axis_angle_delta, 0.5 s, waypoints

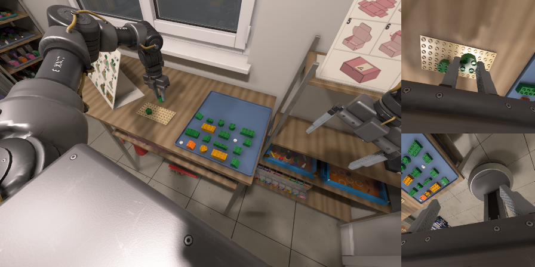R 468 -131 286, -5 21 -98, -32 -93 -18, 110. L 563 537 91, 0 0 -100, 9 -100 0, 30. Camera 115 39 618, 53 31 -79, 51 -86 0

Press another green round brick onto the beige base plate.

right position: 0.0 0.0 0.0
left position: -2.8 5.0 -2.8; rotation: -0.05 0.09 -0.99 0.5; gripper: 0.0
